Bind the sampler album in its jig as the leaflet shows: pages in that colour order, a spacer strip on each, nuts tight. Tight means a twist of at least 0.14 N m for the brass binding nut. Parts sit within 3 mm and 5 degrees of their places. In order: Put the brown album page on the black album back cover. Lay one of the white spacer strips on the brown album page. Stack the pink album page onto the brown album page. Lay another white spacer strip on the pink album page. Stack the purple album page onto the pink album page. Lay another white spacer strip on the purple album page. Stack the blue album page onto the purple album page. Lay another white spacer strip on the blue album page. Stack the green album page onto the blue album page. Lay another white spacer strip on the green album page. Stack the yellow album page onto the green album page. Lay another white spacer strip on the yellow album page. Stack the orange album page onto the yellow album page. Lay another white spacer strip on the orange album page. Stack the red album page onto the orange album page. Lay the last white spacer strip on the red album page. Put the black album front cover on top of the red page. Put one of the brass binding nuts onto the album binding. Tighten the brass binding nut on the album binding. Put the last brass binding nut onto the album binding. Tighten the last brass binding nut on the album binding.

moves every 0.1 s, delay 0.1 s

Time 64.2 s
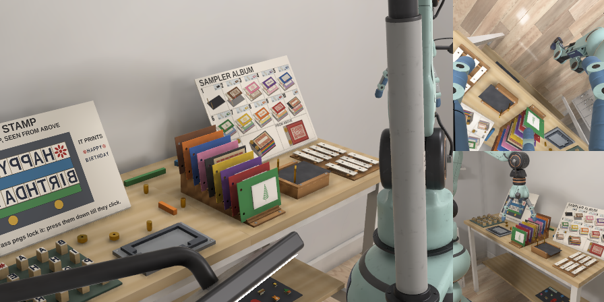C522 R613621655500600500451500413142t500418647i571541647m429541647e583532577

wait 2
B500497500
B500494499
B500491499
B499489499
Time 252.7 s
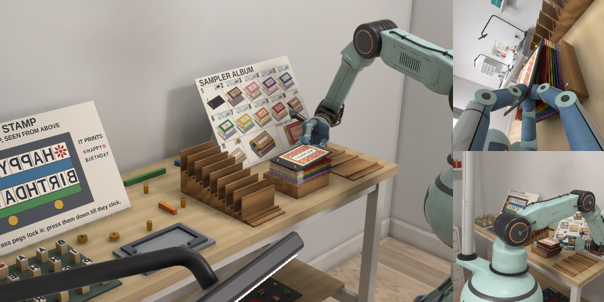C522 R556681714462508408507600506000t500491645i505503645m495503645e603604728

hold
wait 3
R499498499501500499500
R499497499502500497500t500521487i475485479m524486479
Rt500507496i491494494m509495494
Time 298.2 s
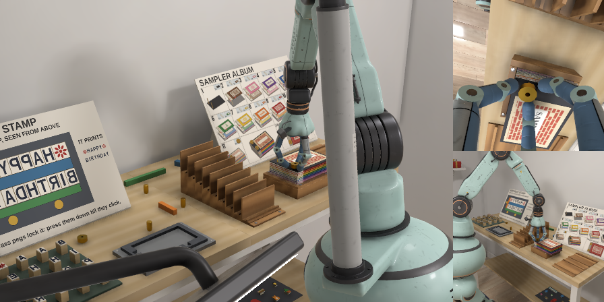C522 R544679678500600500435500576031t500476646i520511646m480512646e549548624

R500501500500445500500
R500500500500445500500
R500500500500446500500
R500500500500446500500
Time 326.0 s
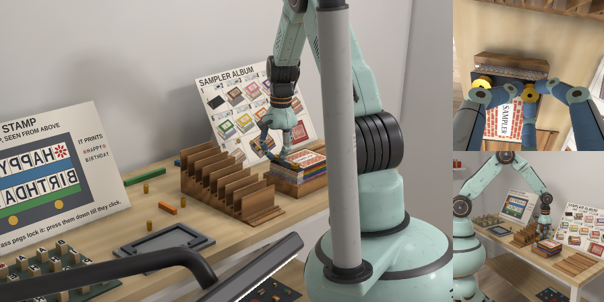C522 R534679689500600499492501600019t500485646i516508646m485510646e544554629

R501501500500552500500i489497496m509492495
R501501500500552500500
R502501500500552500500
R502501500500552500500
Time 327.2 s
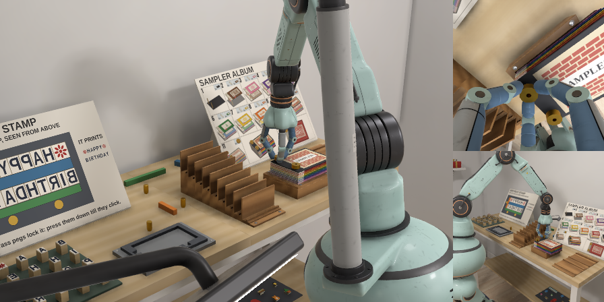C522 R534679690500600500573500432019t500483647i516508646m484508646e544554630

R501501499499549500500t500506497i492499497m507495496
R501501499500530500500t500502499i497500499m502498499
R500501498500510500500t500499500i501500500m499500500
Rt500497500i503501500m498502500
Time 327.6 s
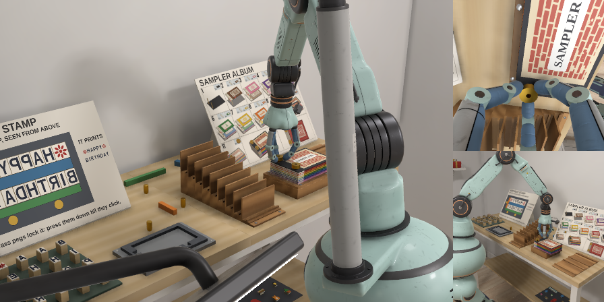C522 R534679690500600500534500406021t500482647i516508646m483509646e545554630

R500501499t500496500i504503500m497502500
Rm497502500
Ri501501500m499501500
Rt500498500
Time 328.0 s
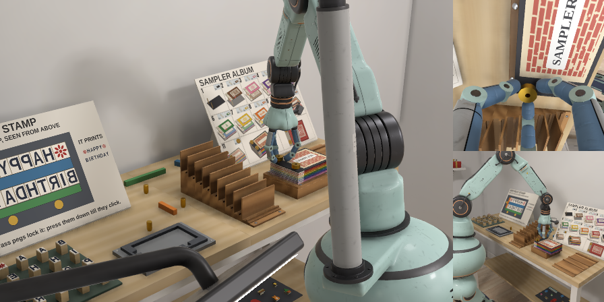C522 R534679689500600499534499406028t500478647i520510646m480511646e544554630

R500500500500496500500i500501501
R500500500500477500500m499501501
R500500500500456500500
R500500500500447500500
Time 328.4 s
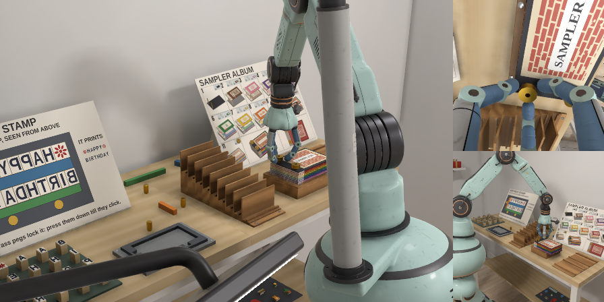C522 R534679689500600499556499417030t500477647i520511647m480511646e544554630

R500500500500446500500
R500500500500446500500
R500500501500445500500
R500500501500445501500
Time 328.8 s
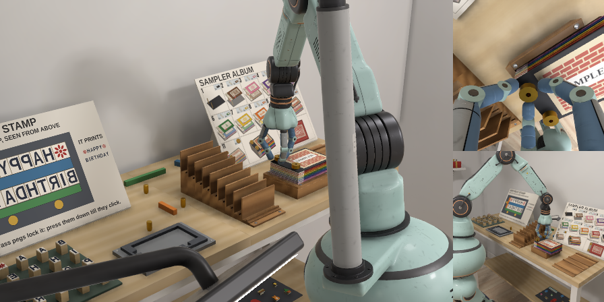C522 R534679689500600499599499486031t500477647i520511647m480512647e544554630

R500500500500445501500
R500500500500446500500
R500500500500446500500
R500500500500445500500
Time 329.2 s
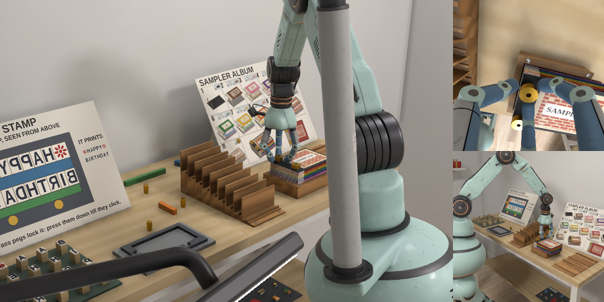C522 R534679689500600499570500572031t500477647i520511647m480512647e544554630

R500500500500446500500
R500500500500445501500
R500500500500445501500
R500500500500445500500
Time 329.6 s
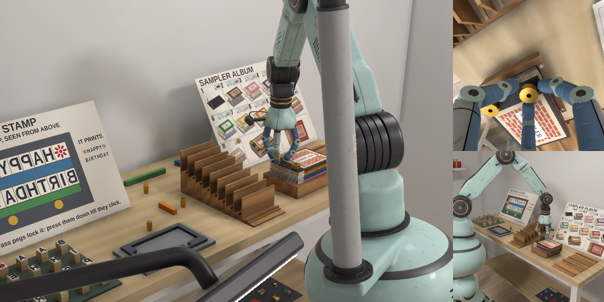C522 R534679689500600499504501600031t500477647i520511647m480512647e544554630

R500500500500446500500
R499500500500445500500
R500500500500445500500
R500500500500445500500
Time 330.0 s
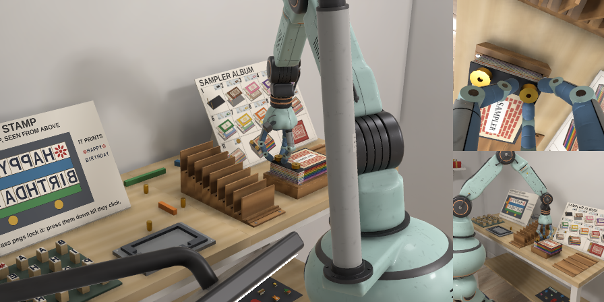C522 R534679689500600499428501570031t500477647i520511647m480512647e544554630

R500500500500446500500
R500500500500445500500
R500500500500446500500
R500500500500446500500
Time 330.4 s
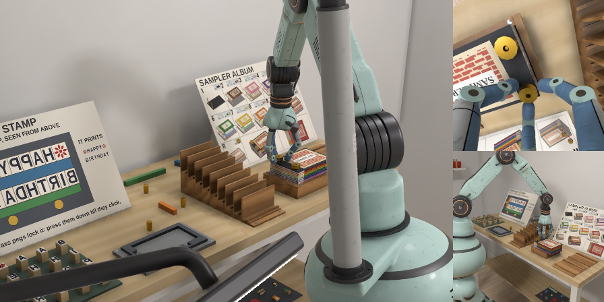C522 R534679689500600499400500494031t500477647i520511647m480512647e544554630

R499500500500445500500
R499500500500445500500
R500500500500445500500
R500500500500445501500
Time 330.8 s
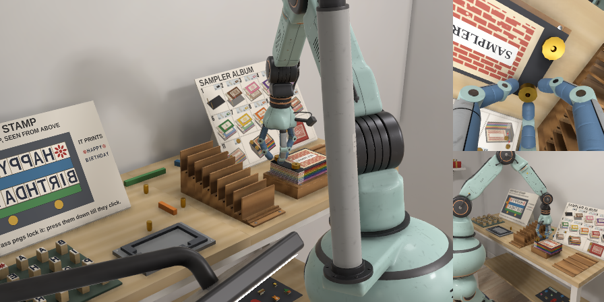C522 R534679689500600499438499422031t500477647i520511647m480512647e544554630

R500500500500449501500t500505500i495498500m505497500
R500500500500469500500
R500500500500489500500t500506500i495497500m505497500
Ri495497500m505497500
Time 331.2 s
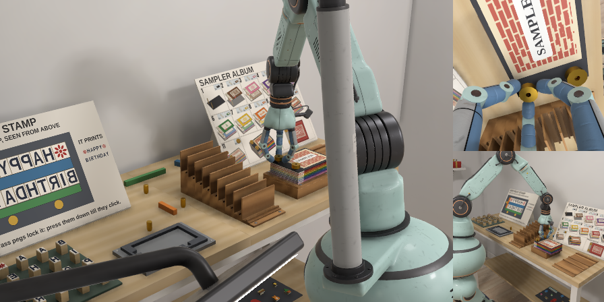C522 R534679690500600499493499400023t500481647i517510647m483509647e544554630

Rt500500499i500499499m505497499
Rt500504498i496497498m504498498
Rt500508497i492495496m508496496
Rt500509497i490494496m508496496
Rm508496496
R500500500500504500500t500507497
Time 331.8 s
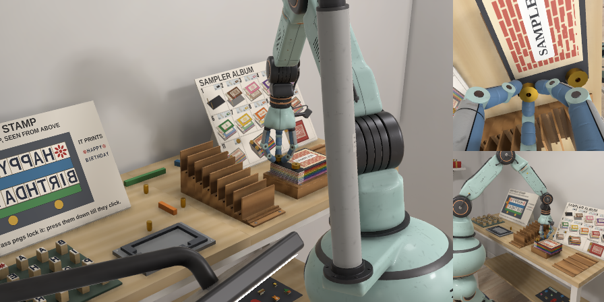C522 R534679690500600499493499400019t500482647i515509647m485508647e544554630

R500500500500523500500i491494495
R500500500500543500500
R500500499500553500500t500508497i490494495
R500500499500554499500t500509496i489494494m509494494
